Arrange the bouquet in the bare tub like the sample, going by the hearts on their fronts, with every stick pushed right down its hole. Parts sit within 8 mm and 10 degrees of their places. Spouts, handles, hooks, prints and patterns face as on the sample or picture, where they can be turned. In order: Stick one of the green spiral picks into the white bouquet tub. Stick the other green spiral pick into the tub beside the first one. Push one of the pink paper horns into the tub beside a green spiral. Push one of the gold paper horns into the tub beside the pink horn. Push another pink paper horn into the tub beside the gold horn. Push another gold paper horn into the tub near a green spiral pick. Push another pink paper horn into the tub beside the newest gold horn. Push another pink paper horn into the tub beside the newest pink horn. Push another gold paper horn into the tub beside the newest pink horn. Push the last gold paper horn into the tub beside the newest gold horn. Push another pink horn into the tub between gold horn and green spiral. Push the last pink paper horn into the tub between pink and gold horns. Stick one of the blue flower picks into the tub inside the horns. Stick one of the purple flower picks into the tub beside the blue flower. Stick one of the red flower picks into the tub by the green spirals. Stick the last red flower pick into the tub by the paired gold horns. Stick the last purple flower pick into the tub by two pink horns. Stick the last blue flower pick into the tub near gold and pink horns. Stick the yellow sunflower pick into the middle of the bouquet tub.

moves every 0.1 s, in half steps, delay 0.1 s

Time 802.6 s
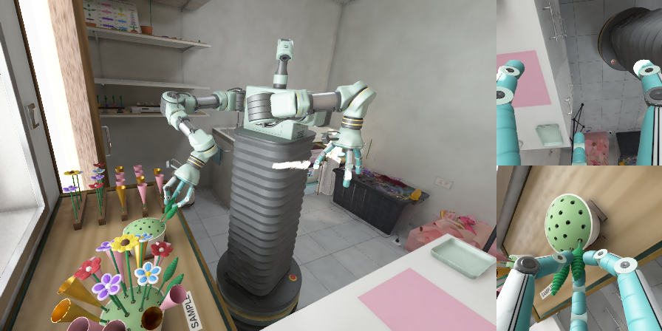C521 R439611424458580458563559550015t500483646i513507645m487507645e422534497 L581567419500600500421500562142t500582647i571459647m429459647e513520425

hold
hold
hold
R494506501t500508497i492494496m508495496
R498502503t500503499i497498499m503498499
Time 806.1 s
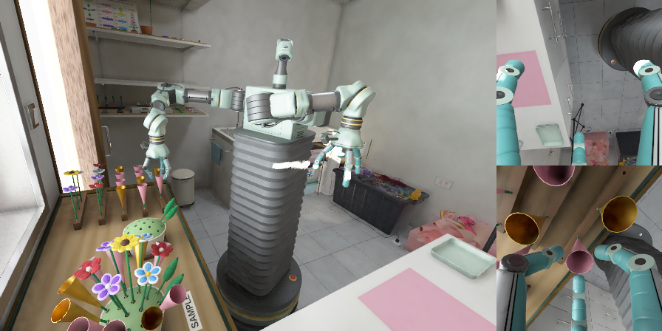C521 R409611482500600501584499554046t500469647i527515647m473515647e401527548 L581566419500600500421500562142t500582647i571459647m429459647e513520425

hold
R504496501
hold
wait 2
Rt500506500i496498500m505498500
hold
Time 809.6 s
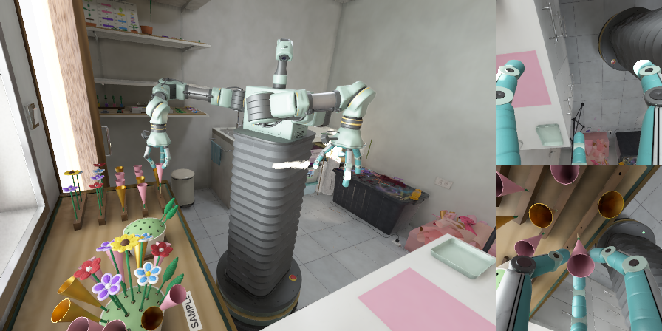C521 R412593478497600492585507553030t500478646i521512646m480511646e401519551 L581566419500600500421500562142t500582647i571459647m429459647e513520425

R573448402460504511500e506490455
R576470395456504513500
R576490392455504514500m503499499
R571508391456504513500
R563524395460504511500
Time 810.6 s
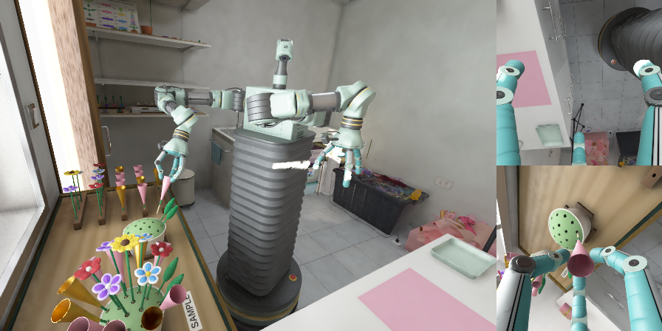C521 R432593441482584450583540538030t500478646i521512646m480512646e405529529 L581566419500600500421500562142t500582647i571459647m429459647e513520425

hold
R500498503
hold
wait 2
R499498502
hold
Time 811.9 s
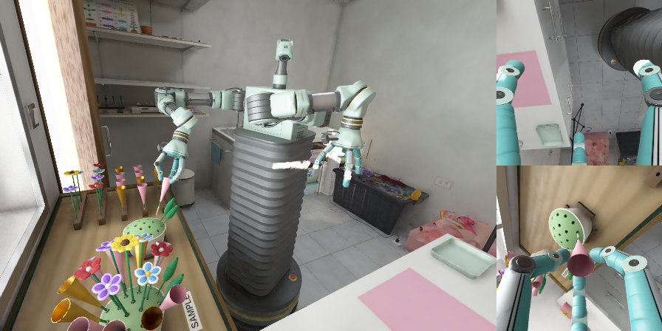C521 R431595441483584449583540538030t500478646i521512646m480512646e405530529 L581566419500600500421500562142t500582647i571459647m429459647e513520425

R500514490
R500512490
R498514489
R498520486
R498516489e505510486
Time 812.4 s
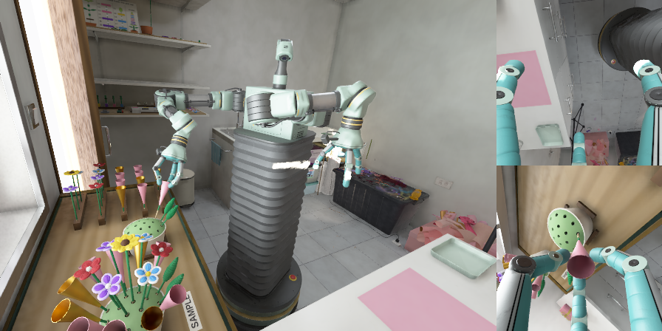C521 R431599438483584449583540538029t500478646i520512646m481511646e406533527 L581566419500600500421500562142t500582647i571459647m429459647e513520425

Rt500501500i498499499m501500500e503506492
Ri499500500m500499500
Ri501500500
hold
hold
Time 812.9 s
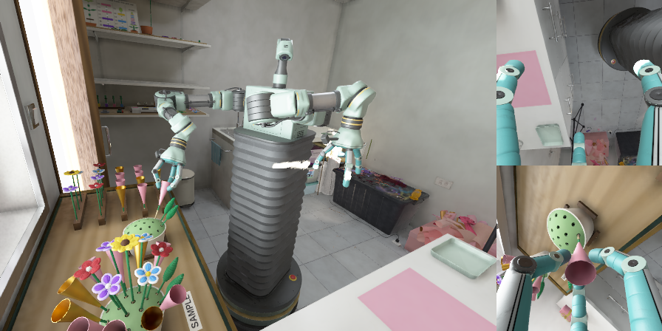C521 R430600437483584449583540538028t500479646i520511646m481510646e406534526 L581566419500600500421500562142t500582647i571459647m429459647e513520424

Rt500499500m500501500
R503498502
hold
hold
Rt500499500m499500500
Rt500496500i502502500m497501500
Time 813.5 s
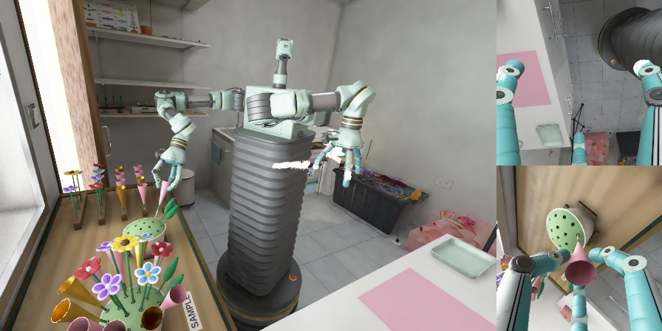C521 R431600437483584449583540538029t500478646i520511646m481511646e406534526 L581566419500600500421500562142t500582647i571459647m429459647e513520424

R504496505t500494501i504503501m494503501
R504490508t500494500i505503501m494503501
R506480516498500499500
R506468522496498499500
R509462529493498500500
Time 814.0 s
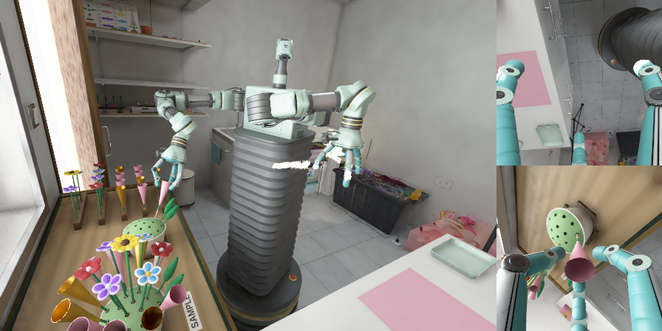C521 R431598439483584448583540538042t500471646i525514647m475514647e405533528 L581566419500600500421500562142t500582647i571459647m429459647e513520424

R507460527
R506472519496500499500
hold
R503496502
hold
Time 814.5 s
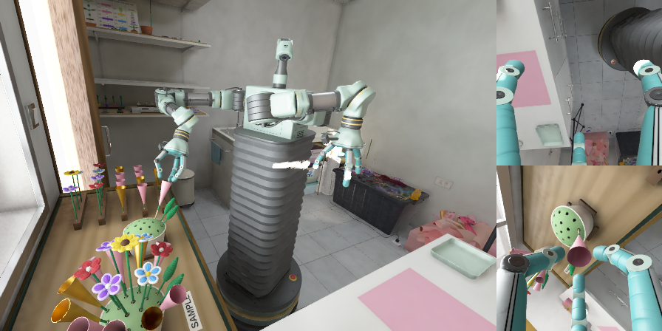C521 R432593443484582445583541537042t500471646i525515647m475514647e404531532 L581566419500600500421500562142t500582647i571459647m429459647e513520425

hold
R502498501t500504500i496498500m504498500
R503500500499500502500t500512500i489494500m511494500
R501500498i489494500m511494500e501498496
Rt500501500i497498499m503498499e501498496
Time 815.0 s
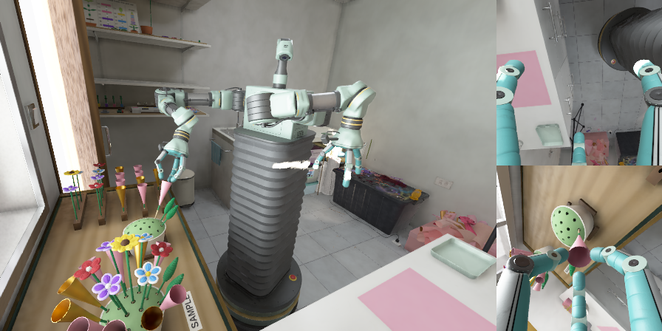C521 R432593442483582445583542537024t500480647i517510647m483510647e404531532 L581566419500600500421500562142t500582647i571459647m429459647e513520424

R500500500t500503499i495497498m505497498
R501502498t500501500i498499499m502499499
R500510493t500504499i496497499m505498499
R498520486
R495532479m502499499
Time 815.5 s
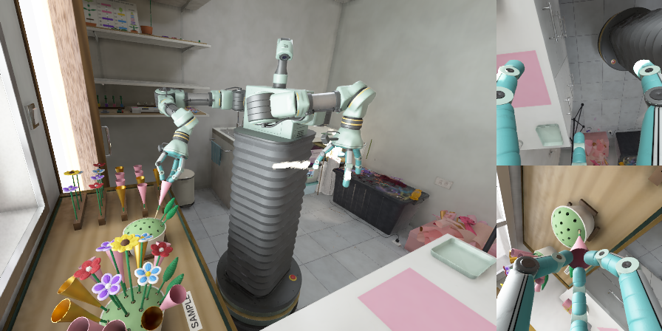C521 R432595441483582445583542537014t500484645i513507645m488507645e404532531 L581566419500600500421500562142t500582647i571459647m429459647e513520424

R493540475
R493540475
R495532479
R497520488
R501508496
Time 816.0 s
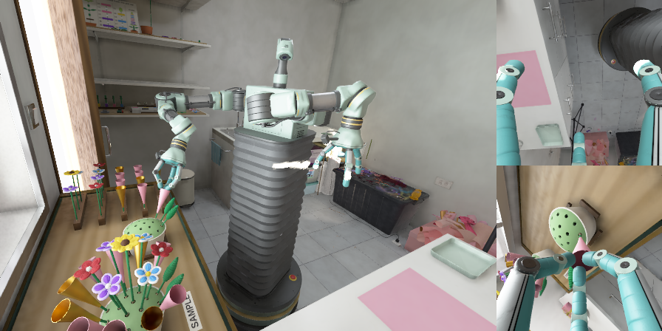C521 R430600437483581444583542536011t500486643i512506645m489507644e406536528 L581566419500600500421500562142t500582647i571459647m429459647e513521425

R505492511
R508476520e493480513
R508472520e493478513
Re498482503
R506490509t500500501i502502501m498501502
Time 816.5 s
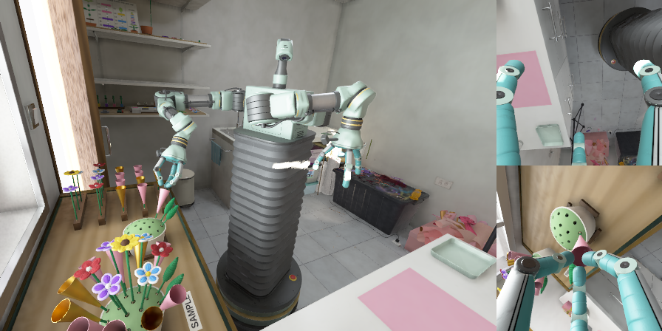C521 R431598439483582445583542537012t500484645i512506645m489507645e405533530 L581567418500600500421500562142t500582647i571459647m429459647e513521425

Ri499500500m500500501
hold
R500496503i501501501m499501501
R499484519504500498500t500497501i505503502m495503501
R495470541510500497500t500490501i511506502m489506501
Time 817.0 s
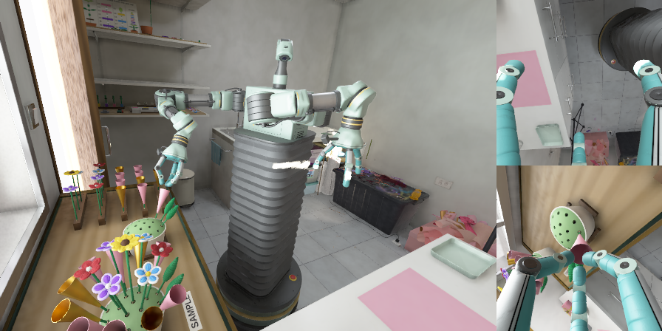C521 R431596441484583446583541537019t500482647i514509647m485509647e405532530 L581567419500600500421500562142t500582647i571459647m429459647e513520425

R479464574519500494500t500486500i514508500m487507500
R463472599527500493500t500489500i511506500m489506500
R446486616536500491500
R436496619540498489500
R430502617544498487500
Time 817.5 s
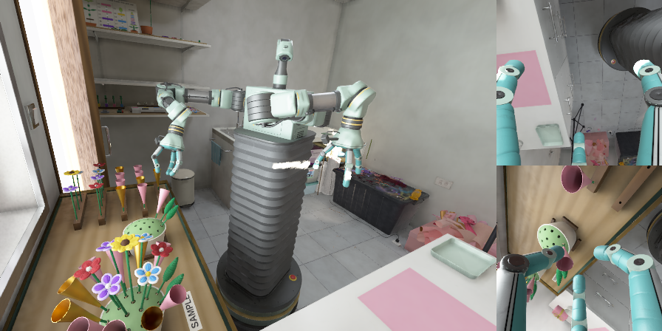C521 R423593461488592463585529544046t500469647i527515647m473516647e401525545 L581566419500600500421500562142t500582647i571459647m429459647e513520425

R428506613544500487500e497470559
R428512613541500488500
R429518612537500490500
R431528610531500491500
R435534604526500494500
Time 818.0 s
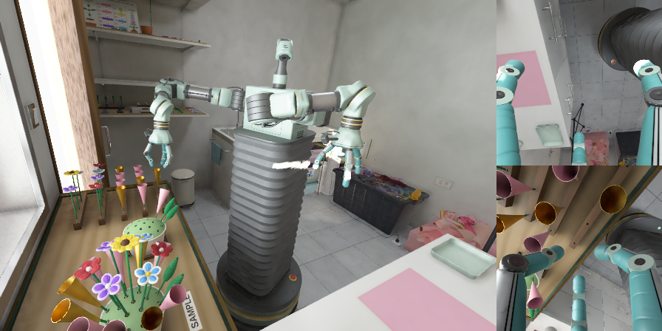C521 R408596486498600490587507549047t500469647i527515647m473516647e401521560 L581566419500600500421500562142t500582647i571459647m429459647e513520425

R448538583518500496500
R465536559514500498500
R483526530
hold
hold
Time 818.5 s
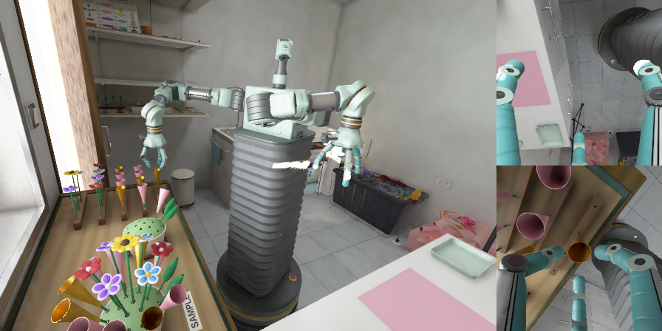C521 R400604498500600500587500550047t500469647i527515647m473516647e401523566 L581566419500600500421500562142t500582647i571459647m429459647e513521425

R503496500
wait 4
R503496500
hold
hold
R504512498
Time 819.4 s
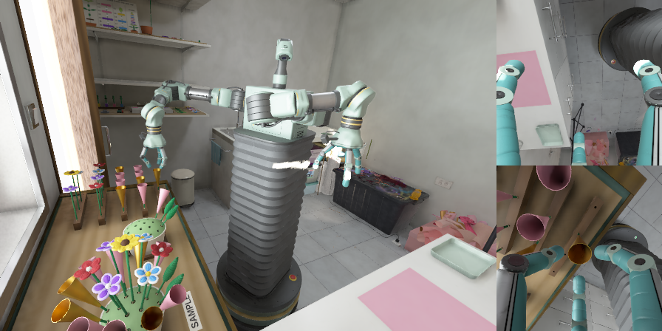C521 R400603498500600500587500550047t500469647i527515647m473516647e401523566 L581566419500600500421500562142t500582647i571459647m429459647e513520425

R504528498
R504540498500498500500
R504536501
R506524499
hold
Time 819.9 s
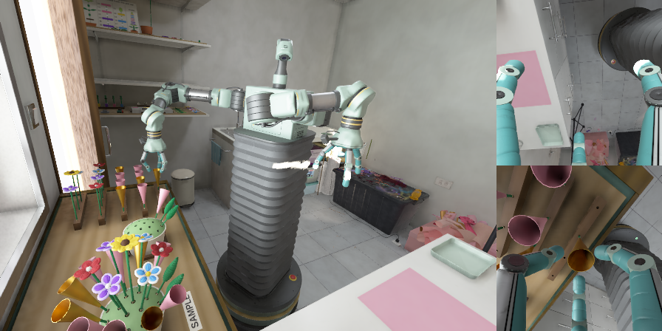C521 R400610498500600500586500550047t500469647i527515647m473516647e401527564 L581566419500600500421500562142t500582647i571459647m429459647e513521425

hold
hold
Rt500505500i496498500m504498500
R502496501t500506500i495497500m504497500
Rt500506500i495497500m504497500
Rt500504500i496498500m504497500
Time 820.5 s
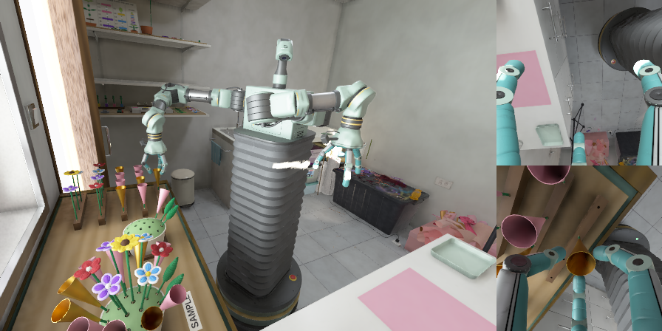C521 R400611498500600500586500551038t500474647i524513647m476514647e401527564 L581566419500600500421500562142t500582647i571459647m429459647e513520425

Rt500504499i496498499m504498499
Rt500504499i496498499m504498499
Ri496498499m504498499
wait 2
R504476501t500502499i498498499m502499499
R504452501t500501499i498499499
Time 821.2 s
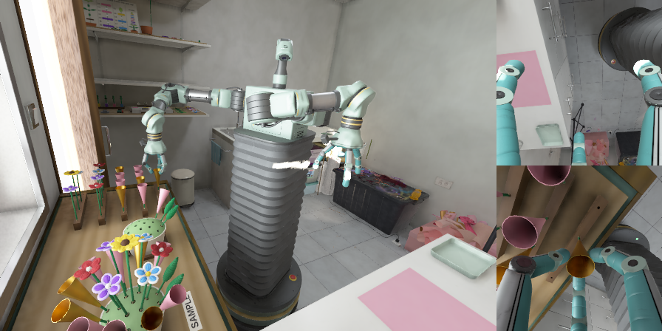C521 R400611498500600500586500550031t500478647i521512647m479512647e401527564 L581566419500600500421500562142t500582647i571459647m429459647e513521425

R503428500497500500500
R505418496496500499500e503464510
R513416472485502497500t500503500i497498499m503499499e503466500
R523422440477502494500e501476488
R531436409470502491500t500503499e498492472
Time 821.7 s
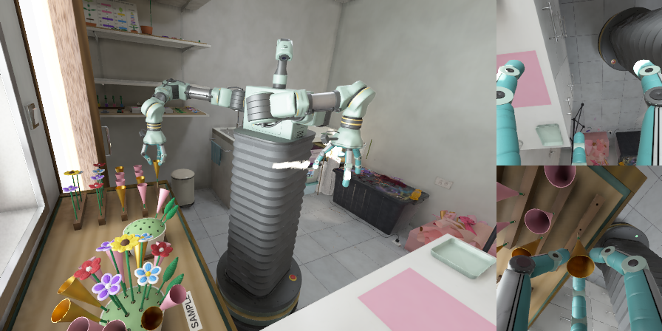C521 R401596495501600495587502550031t500478647i521512647m479512646e402520566 L581566419500600500421500562142t500582647i571459647m429459647e513520425

R537452391465502490500t500502499e496504460
R535470382461502489500t500501499i497499499m502499499
R534480377458502490500i498499499m501499499
R530492376457504488500
R528498375457504488500i497498499m503498500
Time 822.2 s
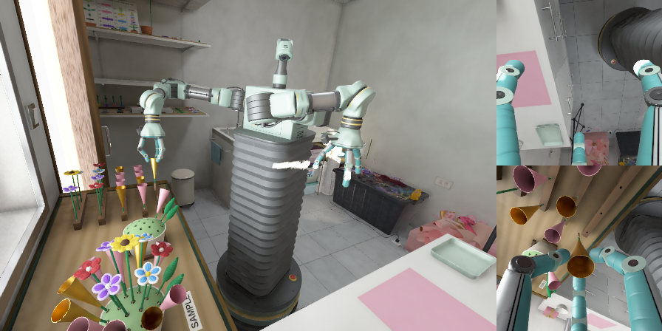C521 R408588467509594466588509547031t500478646i520512646m479512646e401523558 L581566419500600500421500562142t500582647i571459647m429459647e513521425

R529508378463502490500t500502500
R529516385469502492500t500502499m503498499
R525526410479502495500
R520530438486502495500t500502499i497499499m502499499
R511522468
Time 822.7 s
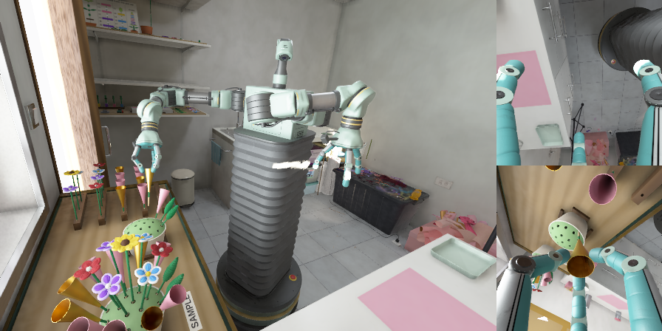C521 R413592444513584447589513543031t500478646i520512646m479512646e401532545 L581566419500600500421500562142t500582647i571459647m429459647e513520425

Ri497498499m503499499
R503500500499500502500
hold
R503498502
R502500501
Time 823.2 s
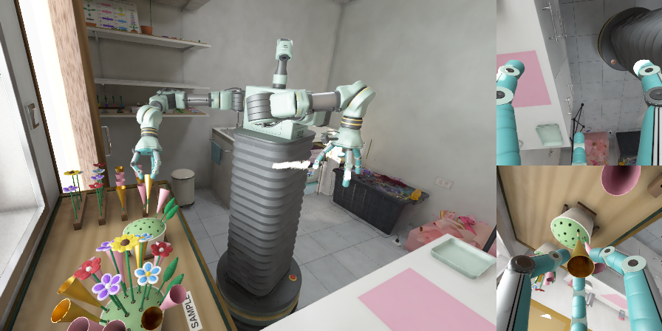C521 R413593443513583446589514543031t500478646i520512646m479512646e402533544 L581566419500600500421500562142t500582647i571459647m429459647e513520424

R502506497500498497500
R501514491
R504520488501498496500
R505520486501498498500
R507524483
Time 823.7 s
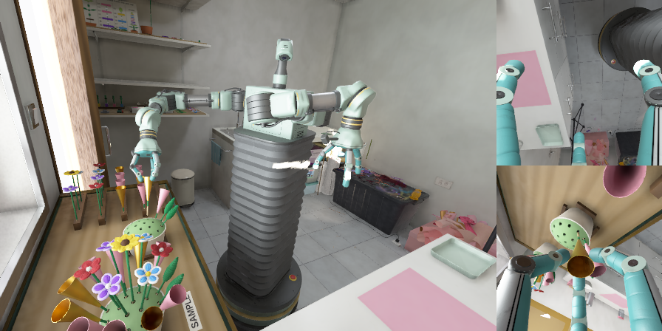C521 R413596441516583446589512544031t500478646i520512646m479512646e402536542 L581566419500600500421500562142t500582647i571459647m429459647e513520425

R507524483
R507518487
Ri497499499
hold
Rt500501500i499500500m500499500
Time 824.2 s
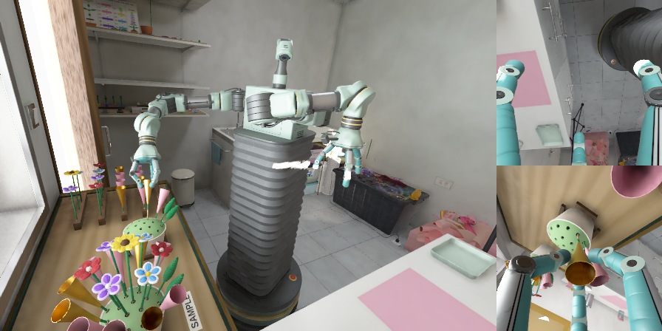C521 R414600438516583446589512544027t500479646i519511646m481511646e403538539 L581566419500600500421500562142t500582647i571459647m429459647e513520425

hold
Rm499500500
R503498500t500500499i500499500m501500500
Rt500499500i501500500m500501500
R503496502t500497500i502501500m499501500
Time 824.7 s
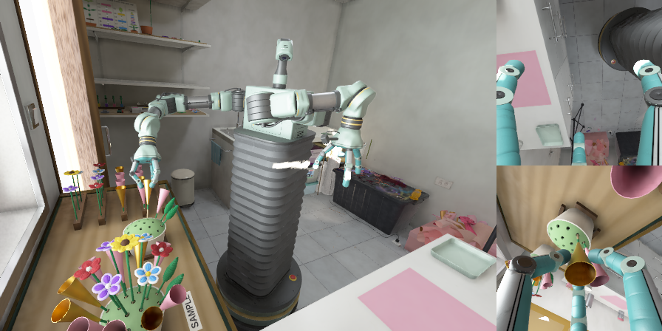C521 R414600438516583446589512544028t500479646i519511646m480511646e403538539 L581566419500600500421500562142t500582647i571459647m429459647e513520424

R503490507t500496500i503502500m497502500e499492504
R501478516499502502500t500494500i505503500m496503500e496484512
R499468522496502502500m496502500
R497462528495504504500t500497500i503502500m497502500
R499464526t500498501
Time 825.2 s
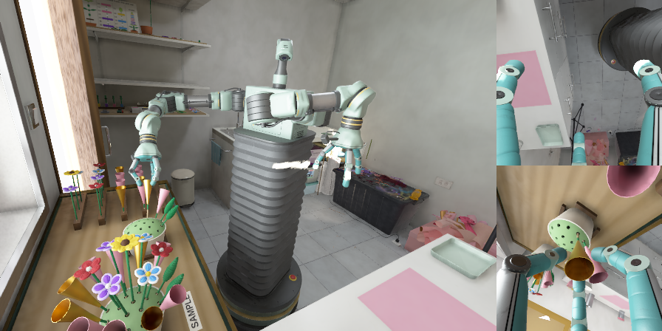C521 R414597440515582445589513543039t500472646i524514646m476514646e402535543 L581567419500600500421500562142t500582647i571459647m429459647e513520425

R499472519498502503500m499501501
Ri501500500
hold
hold
R501496498t500505500i497498500m504498500
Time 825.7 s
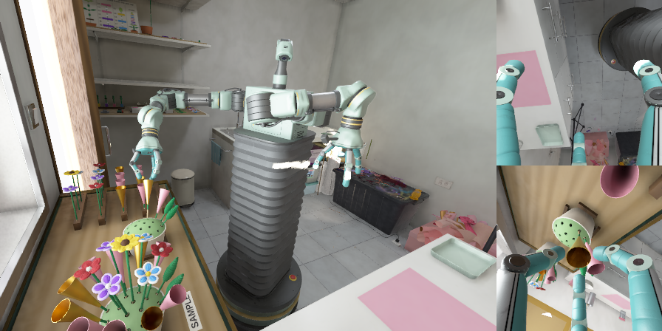C521 R413593443513582444589515542043t500471647i525514646m474515647e401533546 L581566419500600500421500562142t500582647i571459647m429459647e513520425

R501496498t500512500i490494500m511494500
R502496497t500512500m511494500
R504498498t500502499i498499499m503498499
Rt500504499i496498499m505497498
R503502500t500501500i499500500m501499499
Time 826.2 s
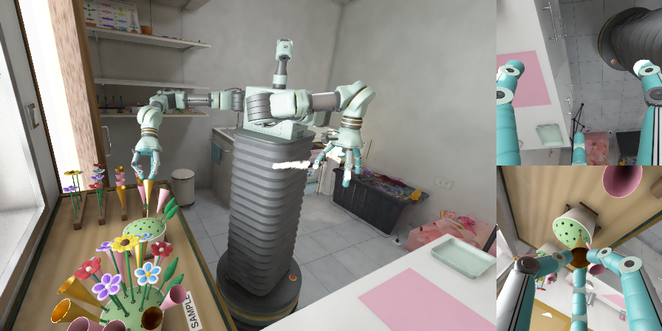C521 R413593442513582444589515542023t500481646i518510646m484510647e401533545 L581566419500600500421500562142t500582647i571459647m429459647e513520425

R505510494t500504499i496498499m504497499
R508522486m503498499
R512532477
R513538472
R514536473
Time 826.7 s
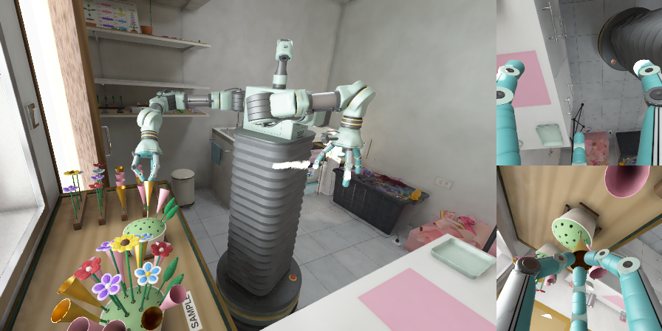C521 R414597440513582444590515542013t500486645i514508645m488507645e402536541 L581566419500600500421500562142t500582647i571459647m429459647e513520425

R512530479
R509518487
R505506496
R505490511
R502474521
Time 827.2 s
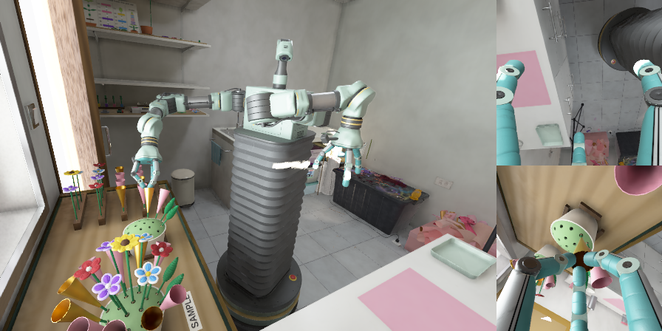C521 R414600437512582444590515542012t500487644i513508645m489507645e403538539 L581566419500600500421500562142t500582647i571459647m429459647e513521425

R500470520
hold
hold
hold
hold
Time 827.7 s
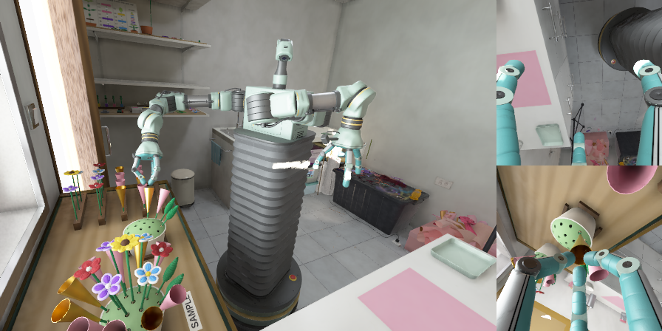C521 R414597440513582444589515542013t500485645i513508645m488507645e402536542 L581566419500600500421500562142t500582647i571459647m429459647e513520425

R496482516504500501500
R487468535509500501500t500496501i504502501m496502501
R466458567518500506500t500489502i510505502m489506502
R450464590527498507500t500485502i513507502m486508502
R437474605536498509500t500488500i510506501m488507501
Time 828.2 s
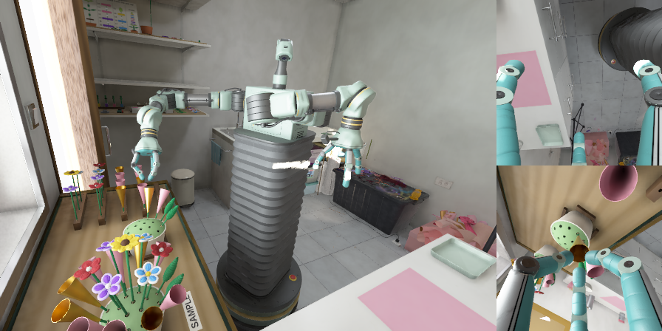C521 R411593447511585449589514543027t500478647i519511646m482510646e401530548 L581566419500600500421500562142t500582647i571459647m429459647e513520425

R433486610539498508500m493504500e498452533
R432496611539500508500
R431504613536500509500
R432512611533500509500
R432516611529500508500
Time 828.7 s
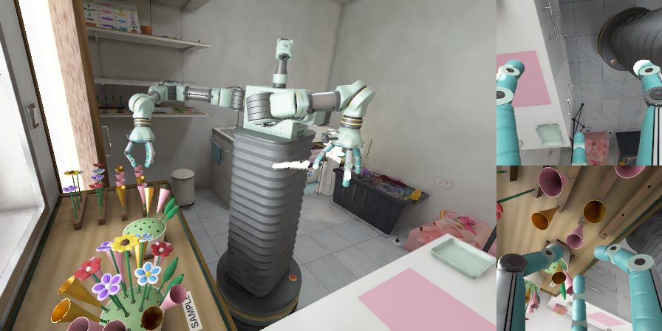C521 R396592471507596474588507546047t500469646i527516647m473516647e401522557 L581566419500600500421500562142t500582647i571459647m429459647e513521424

R431520610527500507500
R429524609524498508500
R431532606523500506500
R436536599521500505500
R449536577516500504500
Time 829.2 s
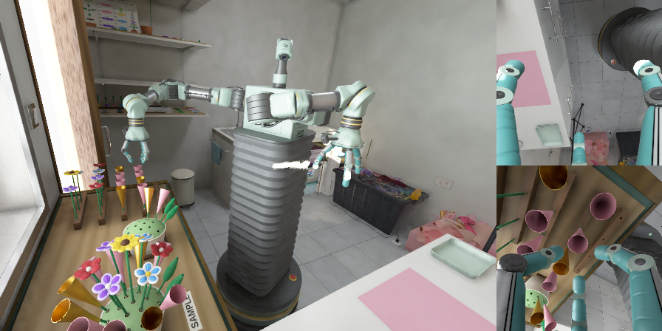C521 R380598496502600492588502548047t500469646i527516647m473516647e401523566 L581566419500600500421500562142t500582647i571459647m429459647e513520424

R465532556515500503500
R483520527
R495508511
R502498501
hold
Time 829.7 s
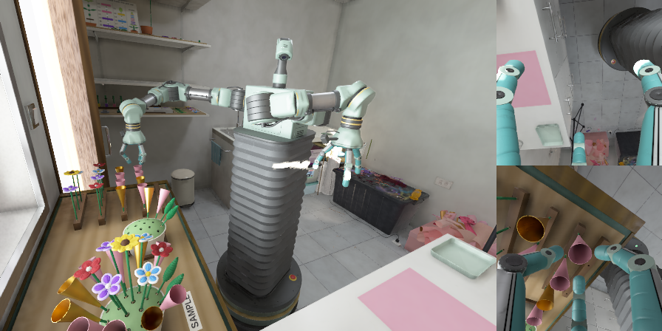C521 R374603505501600500588499548047t500469646i527516647m473516647e401524567 L581566419500600500421500562142t500582647i571459647m429459647e513521424

hold
R504512501
R506528499
R506540499499498502500
R507536497
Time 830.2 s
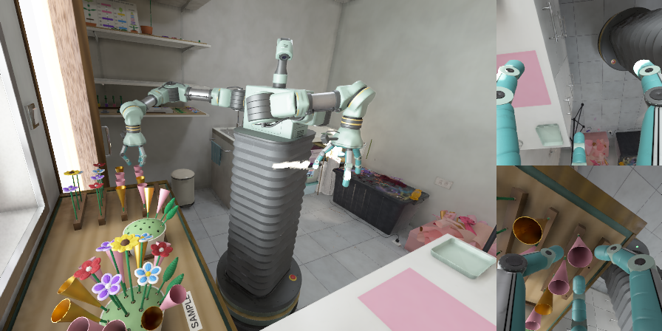C521 R374607505500600500588500548047t500469646i527516647m473516647e401526566 L581566419500600500421500562142t500582647i571459647m429459647e513520424

R506522499
hold
R504500501
hold
hold
Rt500503500i496498500m504498500
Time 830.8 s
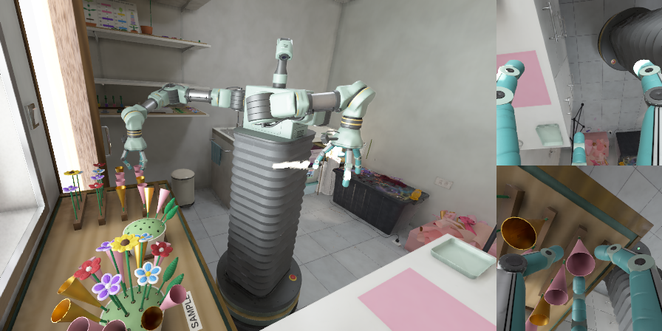C521 R374611505500600500587500548047t500469646i527516647m473516647e401528566 L581566419500600500421500562142t500582647i571459647m429459647e513520424

Rt500504500
Rt500504500i496497500m504498500
Rt500504500i496497500m504498500
Rt500504500m504498500
Rt500501500i498499499m502499499
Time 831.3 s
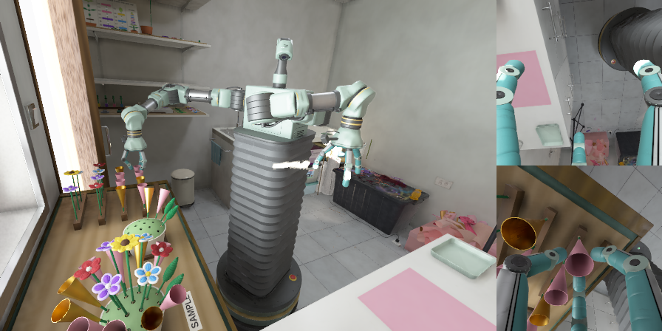C521 R374611505500600500588500548033t500475646i521512647m479512647e401528566 L581566419500600500421500562142t500582647i571459647m429459647e513520424

Rt500502500i496498499m503498499
Rm504498499
Ri496498499
Rt500502499
hold
hold
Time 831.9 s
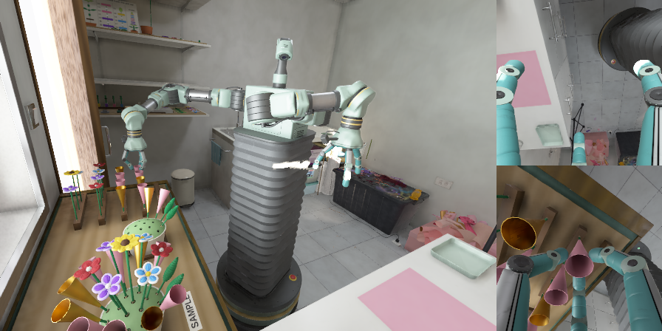C521 R374611505500600500588500548031t500475646i520511646m480512646e401528566 L581566419500600500421500562142t500582647i571459647m429459647e513520424

R503474502
R503452502
R502422501e502464504
R502408501e504456505
R502396501500502500500
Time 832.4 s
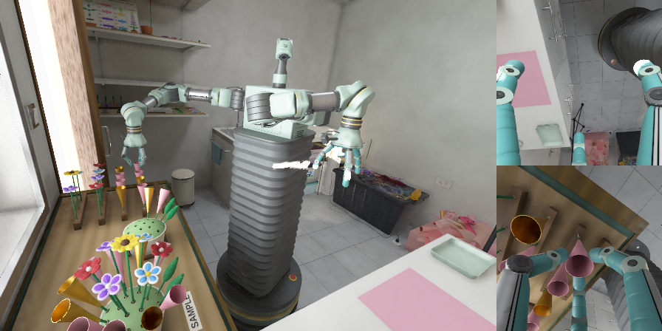C521 R374603505500600499588501548031t500476646i520511646m480512646e402523568 L581566419500600500421500562142t500582647i571459647m429459647e513521424

R500390500500502497500
R497384490497506493500
R496384475494508491500
R503390448492512487500
R511406424490514483500
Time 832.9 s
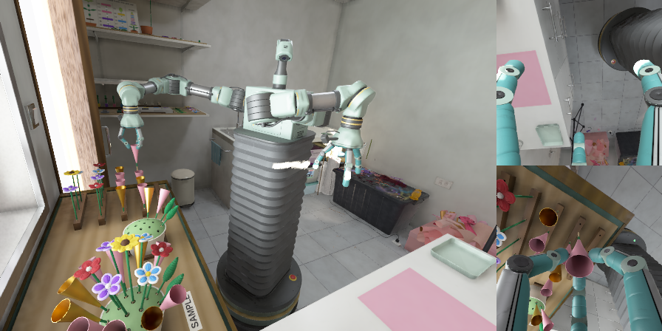C521 R373577501504600496590498544031t500476646i520511646m480512646e403513567 L581566419500600500421500562142t500582647i571459647m429459647e513520425

R522430400488516482500
R530456386487516481500
R538482379487516481500
R540502379485518479500
R543518383487518481500
